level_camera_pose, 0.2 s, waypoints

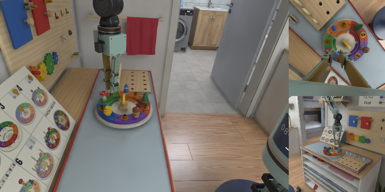R -126 421 756, 0 100 -1, 68 0 -74, 25. Base. Camera 557, 3 52 85, 100 -6 0
R469605439500600499568500426025 B500500500

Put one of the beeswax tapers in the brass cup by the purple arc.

R470605467500600500568500426025 B499500500
